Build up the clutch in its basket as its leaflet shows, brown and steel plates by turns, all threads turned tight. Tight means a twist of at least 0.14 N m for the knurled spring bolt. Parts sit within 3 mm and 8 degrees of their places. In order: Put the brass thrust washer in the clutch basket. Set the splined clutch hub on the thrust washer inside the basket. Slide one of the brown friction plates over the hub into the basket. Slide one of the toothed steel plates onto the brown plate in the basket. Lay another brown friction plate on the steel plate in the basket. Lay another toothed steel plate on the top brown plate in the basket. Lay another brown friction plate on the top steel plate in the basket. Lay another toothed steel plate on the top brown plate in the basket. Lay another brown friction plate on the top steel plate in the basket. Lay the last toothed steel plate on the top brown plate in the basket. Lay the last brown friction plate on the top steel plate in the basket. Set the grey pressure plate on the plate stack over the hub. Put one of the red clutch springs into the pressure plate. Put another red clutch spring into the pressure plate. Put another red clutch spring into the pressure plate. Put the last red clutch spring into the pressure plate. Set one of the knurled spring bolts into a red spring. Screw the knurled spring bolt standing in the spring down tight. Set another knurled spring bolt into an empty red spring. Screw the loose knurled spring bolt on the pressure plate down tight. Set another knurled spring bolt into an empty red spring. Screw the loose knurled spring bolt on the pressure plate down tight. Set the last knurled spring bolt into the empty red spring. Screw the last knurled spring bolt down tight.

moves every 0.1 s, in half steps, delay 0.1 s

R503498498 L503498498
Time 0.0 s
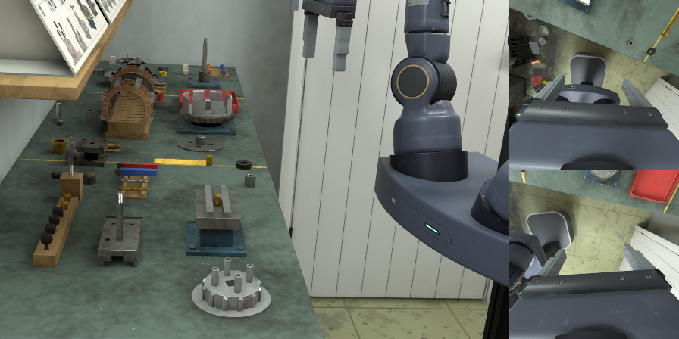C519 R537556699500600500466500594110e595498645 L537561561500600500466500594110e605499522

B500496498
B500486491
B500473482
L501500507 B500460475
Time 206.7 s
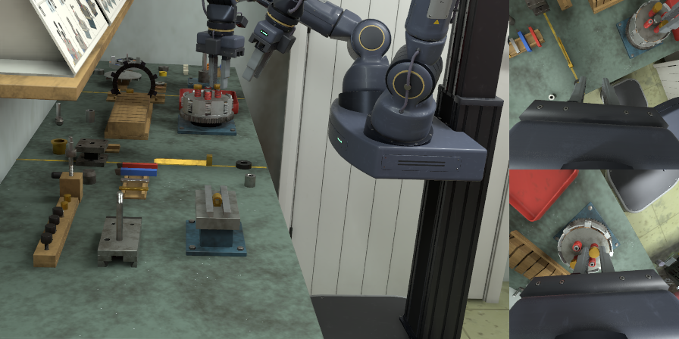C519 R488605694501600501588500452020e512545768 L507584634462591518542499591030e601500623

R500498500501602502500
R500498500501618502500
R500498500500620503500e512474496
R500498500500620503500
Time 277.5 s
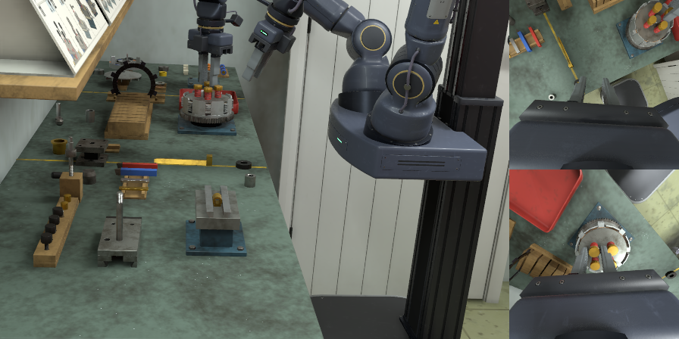C519 R481605700500600500578500437025e518534767 L507584634462591518542499591030e601500623

R501498502
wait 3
R502498503
hold
R501500502
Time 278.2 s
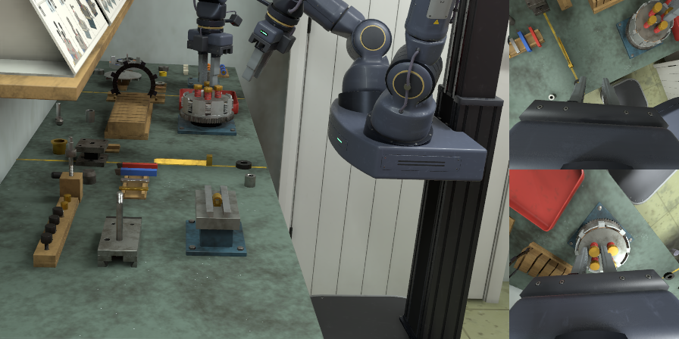C519 R481604700500600500578500438025e518534768 L507584634462591518542499591030e601500623

hold
hold
R501498502500500500475
hold
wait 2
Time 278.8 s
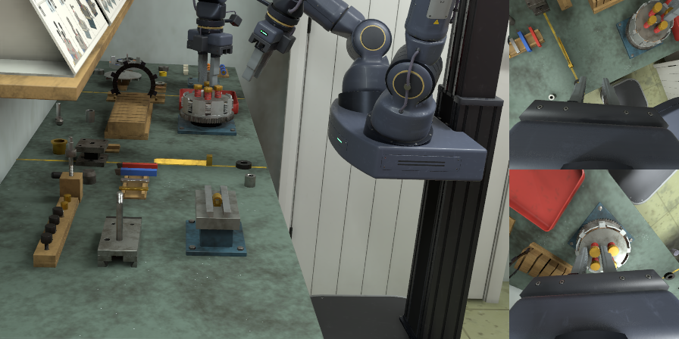C519 R481605700500600500578500438025e518534768 L507584634462591518542499591030e601500623

hold
hold
R501498502500506500500
R501498502500544500500e502496499
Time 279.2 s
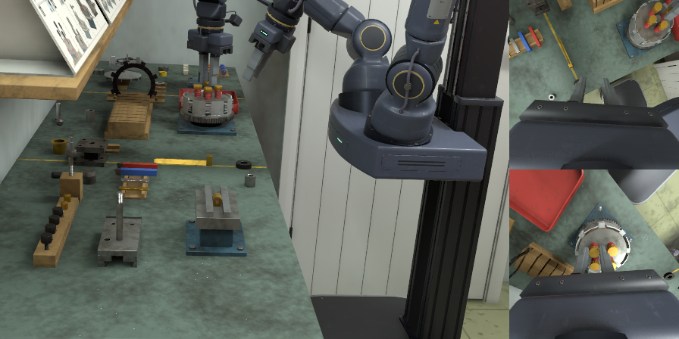C519 R481605700500600500578500438020e518534768 L507584634462591518542499591030e601500623

R501498502500590500500
R501498502500614500500
R503498500500620500500
R503498500500620500500
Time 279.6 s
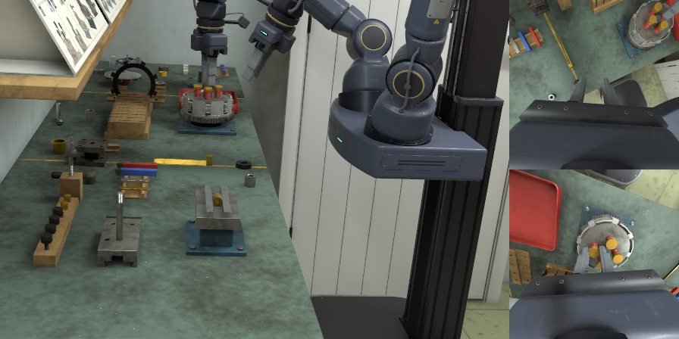C519 R481605700501600500534499406020e520531766 L507584634462591518542499591030e601499623

R501498502500620500500e513480484
R501498502500620500500
R501498502500620500500
R501500502502618499500
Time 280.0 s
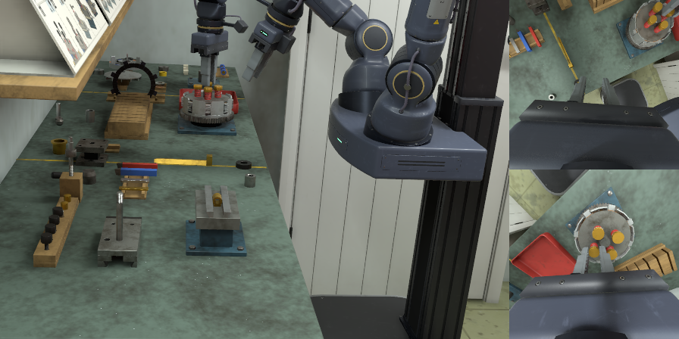C519 R481605699501600499448500415020e523526763 L507584634462591518542499591030e601500623

R501500502502618499500
R502500503501620502500e512484483
R502500503503618500500
R502500503502618499500
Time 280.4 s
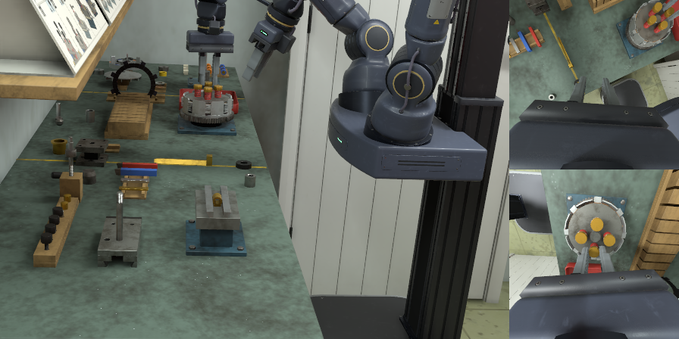C519 R481605699500600499401500488020e527521759 L507584634462591518542499591030e601500623

R502500503500620500500
R502500503500618500500
R504500502500620500500
R504500502500622500500
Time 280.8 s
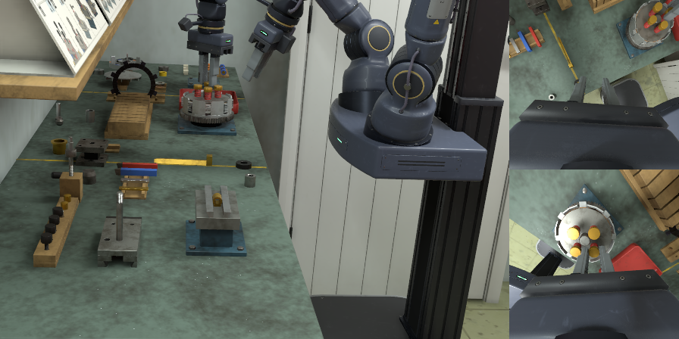C519 R481605699500600499427500568020e530518754 L507584634462591518542499591030e601500623

R504500502499620498500
R504500502499618498500
R504500502502618499500
R504500502502620499500
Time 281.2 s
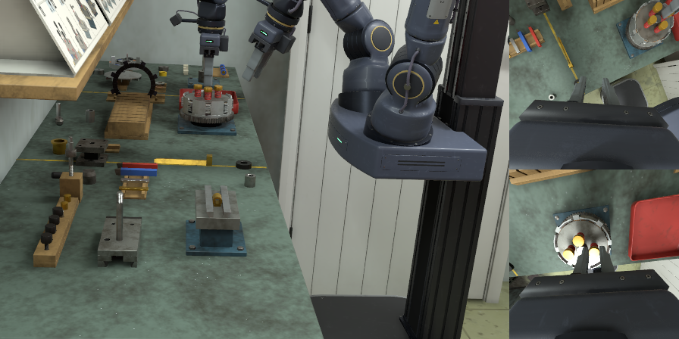C519 R481605700499600500508501600020e534514749 L507584634462591518542499591030e601500623

R503500500500618500500e511494478
R503500500500618500500
R503500500500620500500
R503500500500616500500
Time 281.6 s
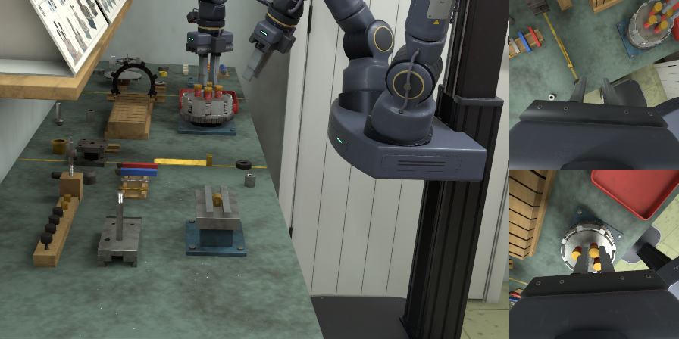C519 R481605700500600500583500555020e537512743 L507584634462591518542500591030e601500623

R503500500500620500500
R503500500500618500500
R503500500500616500500
R503500500500594500500
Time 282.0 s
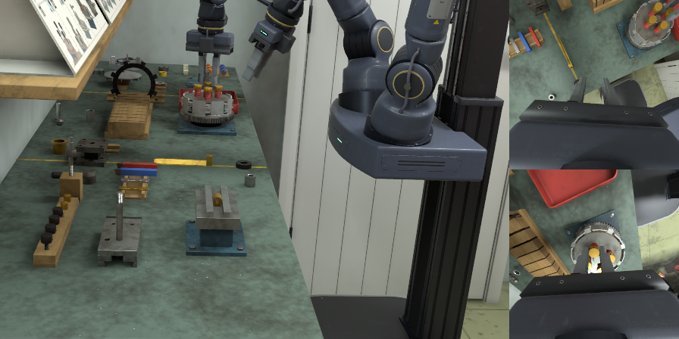C519 R481605700500600500596500470020e541511736 L507584634462591518542499591030e601500623

R503500500500566500500
R503500500500534500500
R501500502500512500500
hold
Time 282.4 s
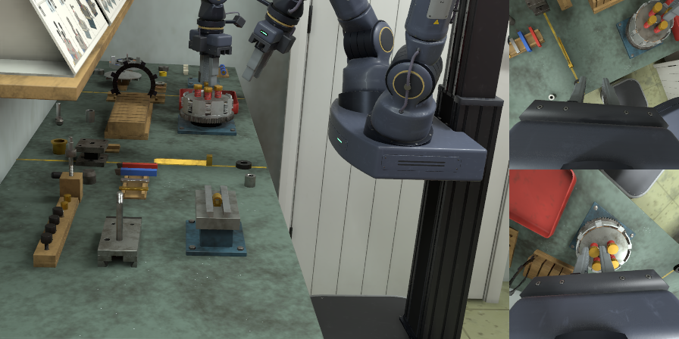C519 R481605700500600500568500427020e543510732 L507584634462591518542499591030e601500623

hold
R501500502500500500510
R503500500500500500505
hold
hold
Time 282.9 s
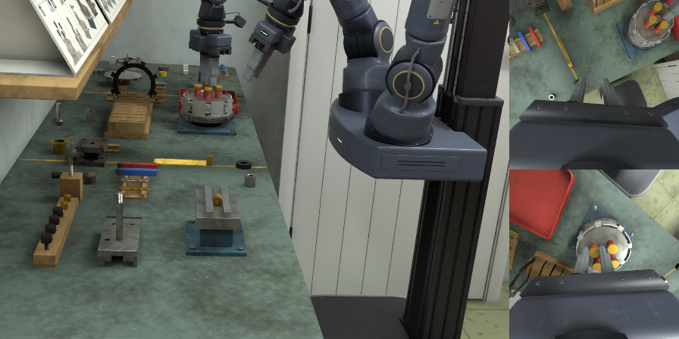C519 R481605700500600500567500426020e543510732 L507584634462591518542499591030e601500623

R501498502500478500500
R503498500500432500500
R501498502500396500500
R500500503500382500500
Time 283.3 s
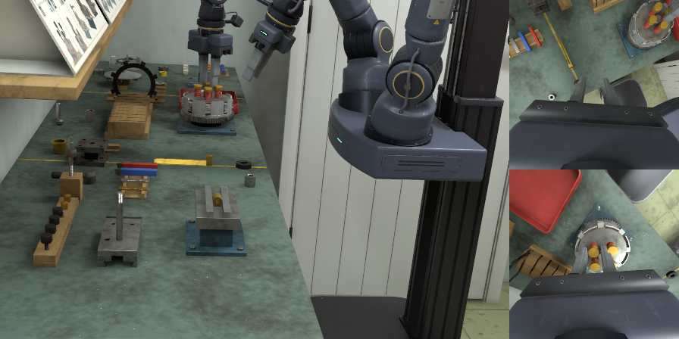C519 R481605699500600500576500435025e543511733 L507584634462591518542499591030e601500623

R502500503500384500500
R502498503498382501500
R501498502499382498500
R501498502500382500500
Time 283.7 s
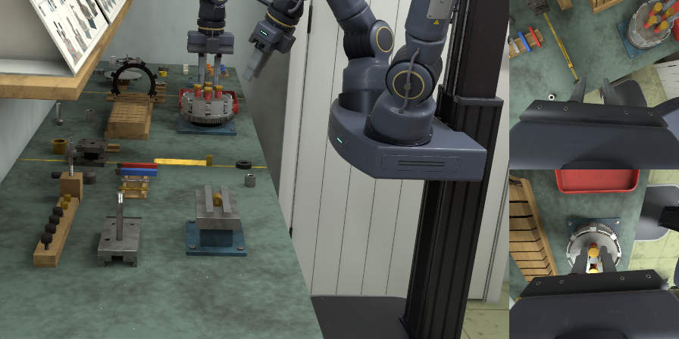C519 R482605700500600500597500526025e539511740 L507584634462591518542499591030e601500623

R501498502500384500500
R501498502500384500500
R501498502500382500500
R503500500500384500500
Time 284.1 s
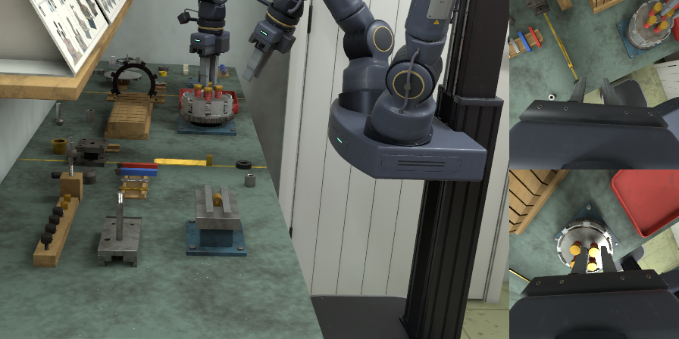C519 R481605700500600500541500591025e536513746 L507584634462591518542499591030e601500623

R503500500500382500500
R501498502500384500500
R501498502500380500500
R501500502500384500500
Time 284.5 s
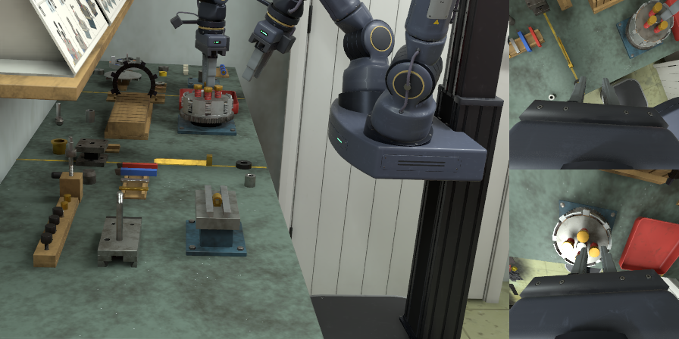C519 R481605700500600500456500590025e532516751 L507584634462591518542499591030e601500623

R503500500500384500500e478520527
R503498500500382500500
R501498502500382500500
R501498502500382500500
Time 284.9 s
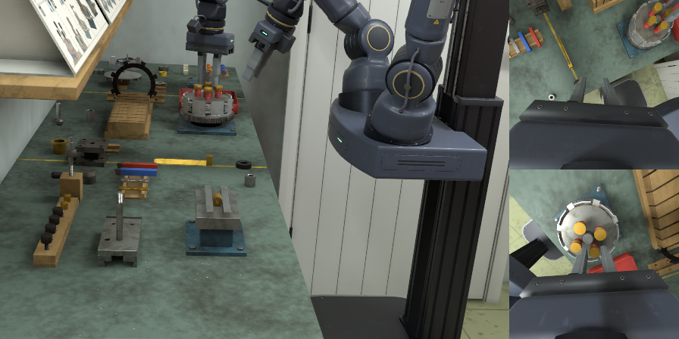C519 R481605699500600500403500524025e528519757 L507584634462591518542499591030e601499623

R501500502500382500500
R502500503500384500500
R501498502498382501500
R503498500500382500500
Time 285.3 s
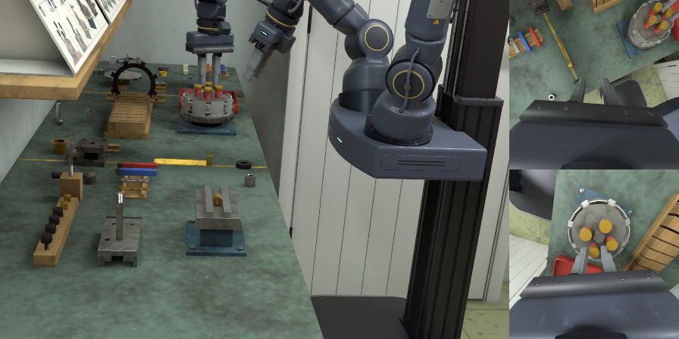C519 R481605700500600500420500440025e525523761 L507584634462591518542499591030e601500623

R503500500500382500500
R501500502500384500500e482528519
R501498502500384500500
R501498502500382500500
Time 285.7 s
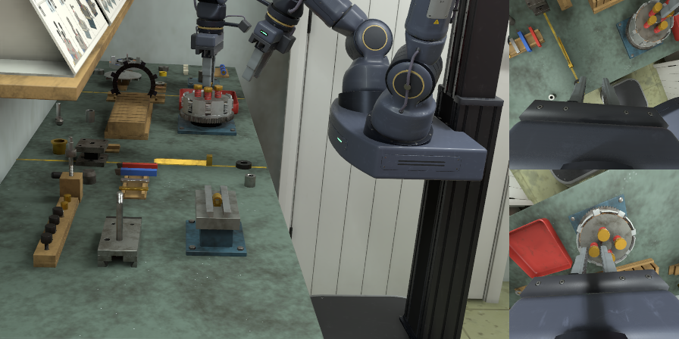C519 R481605700500600500495500400025e522528764 L507584634462591518542499591030e601500623

R503498500498394501500
R503500500500420500500
R501500502500448500500
hold
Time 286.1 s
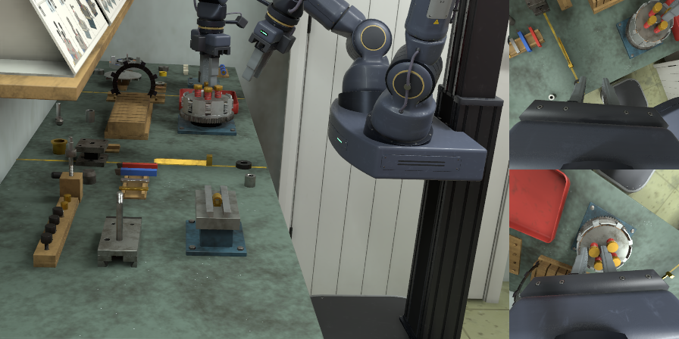C519 R481605700500600500565500424025e519533767 L507584634462591518542500591030e601500623

R503498500500494500500
R503498500
hold
R501500502500502500475
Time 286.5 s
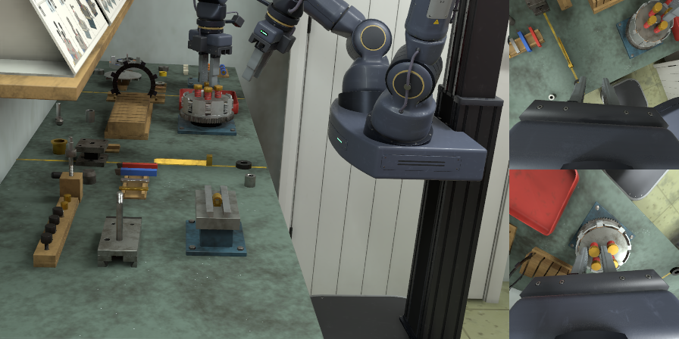C519 R481605700500600500573500431025e519533767 L507584634462591518542499591030e601500623

hold
hold
R503498500
hold
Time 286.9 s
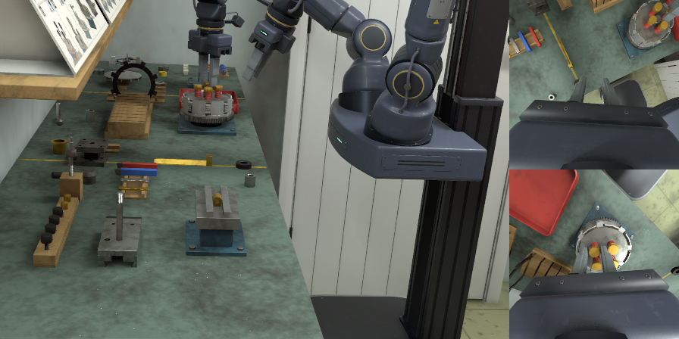C519 R481605700500600500572500431021e519533767 L507584634462591518542499591030e601500623

hold
R501498502500522500500
R501498502500568500500e505492496
R504498502500606500500
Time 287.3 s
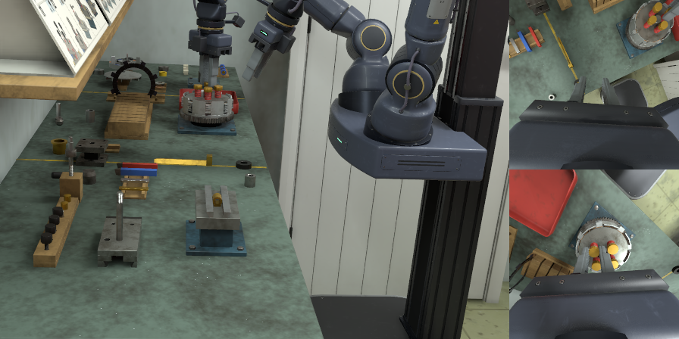C519 R481605699500600500568500427019e519533767 L507584634462591518542499591030e601500623

R504498502500618500500
R504498502500620500500
R503500500500620500500
R503500500500620500500
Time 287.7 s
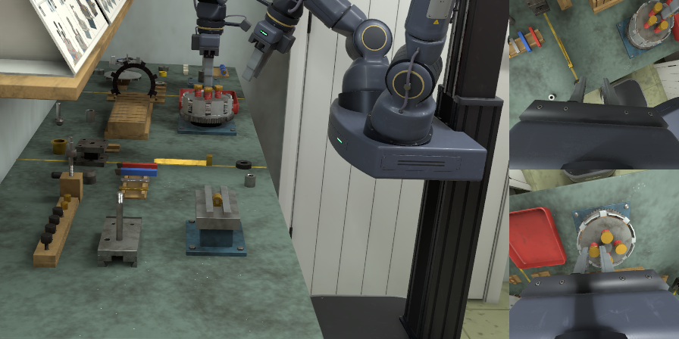C519 R481605700500600500503500400019e522528764 L507584634462591518542499591030e601500623

R503500500500618500500
R503500500500620500500e513482484
R503500500500620500500
R503500500500620500500
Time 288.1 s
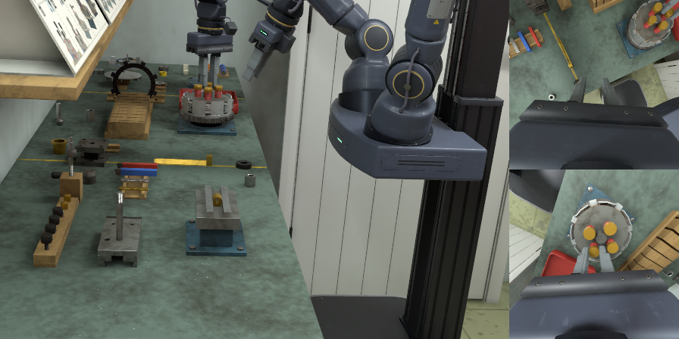C519 R481605700500600500417500444019e525523760 L507584634462591518542499591030e601500623

R503500500500620500500
R503500500500620500500
R503500500500618500500
R503500500500618500500
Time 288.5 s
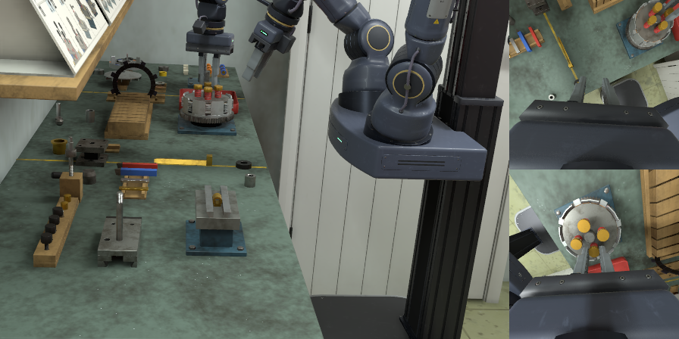C519 R481605700500600500404500529019e529519756 L507584634462591518542499591030e601499623

R503500500500620500500e512488480
R503500500500620500500
R503500500500620500500
R503500500500620500500
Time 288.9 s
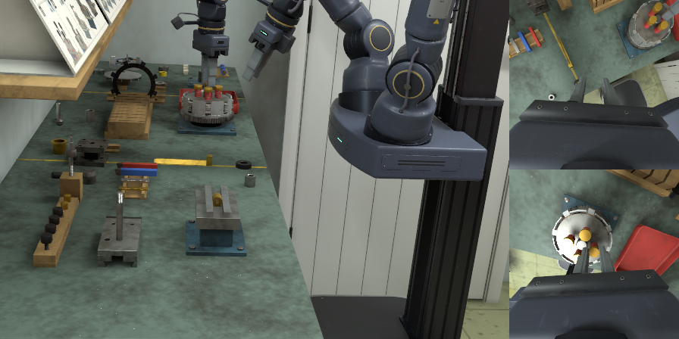C519 R481605700500600500462500593019e532516751 L507584634462591518542500591030e601499623

R503500500500618500500
R503500500500618500500
R503500500500618500500
R503500500500618500500
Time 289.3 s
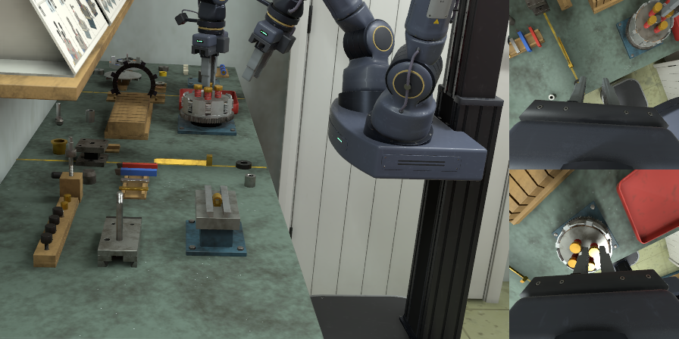C519 R481605700500600500549500587019e536513745 L507584634462591518542499591030e601499623

R504500502500620500500
R504500502500620500500e513496474
R504500502500618500500
R504500502500620500500
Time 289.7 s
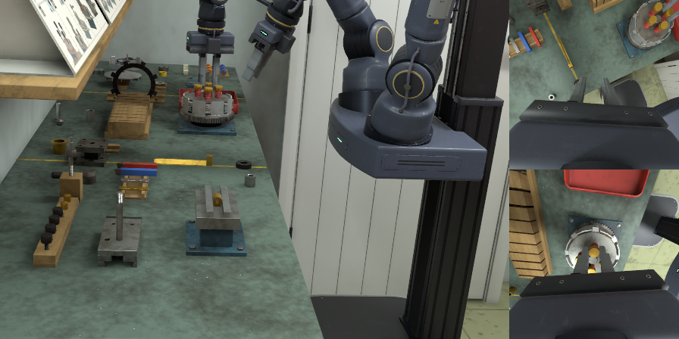C519 R481605699500600500599500517019e540511739 L507584634462591518542499591030e601500623

R504500502500618500500
R504500502500604500500
R504500502502582499500
R504500502500550497500e511504468
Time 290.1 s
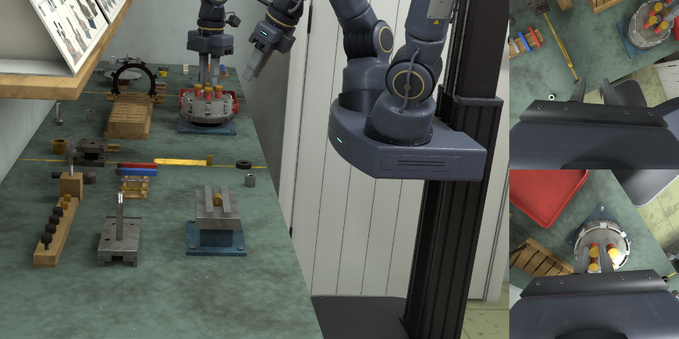C519 R481605700500600500582500443019e543510732 L507584634462591518542499591030e601500623

R504500502500524500500
R504500502500506500500
hold
hold
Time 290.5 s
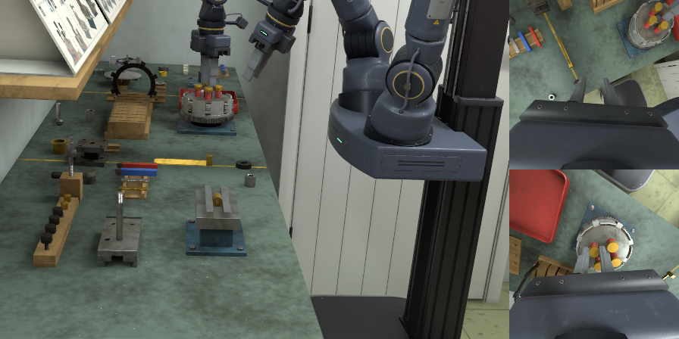C519 R481605700500600500560500420019e545510728 L507584634462591518542499591030e601500623

R504500502500498500510
R504500502500498500505
hold
hold
hold
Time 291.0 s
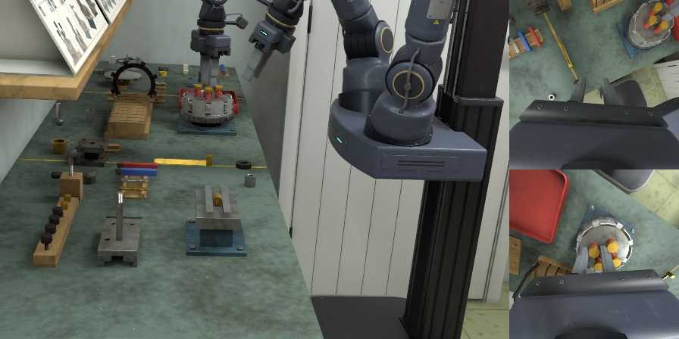C519 R482605700500600500560500420024e546510728 L507584634462591518542499591030e601500623

hold
R500498503500478500500
R501498502500432500500
R501498502500396500500
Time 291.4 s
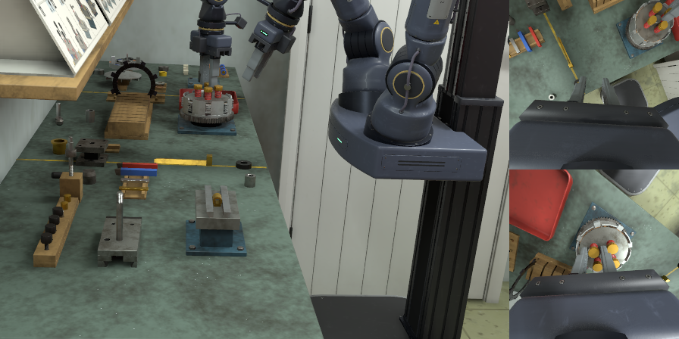C519 R482605700500600500570500429024e545510729 L507584634462591518542499591030e601500623

R501498502500384500500
R501500502500382500500
R501500502500382500500
R502498503500382500500
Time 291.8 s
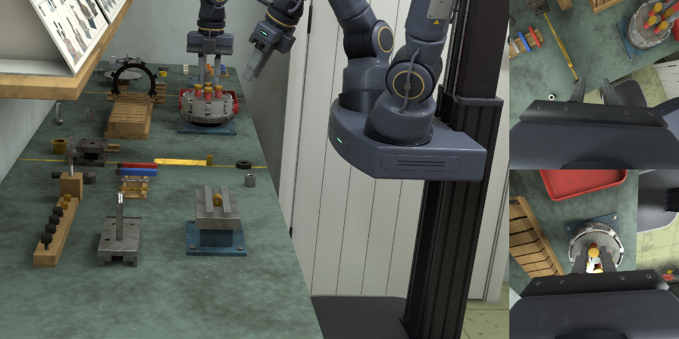C519 R482605699500600500600500507024e542511735 L507584634462591518542499591030e601500623

R501498502500382500500
R501498502500384500500
R501498502500384500500
R501498502499382498500
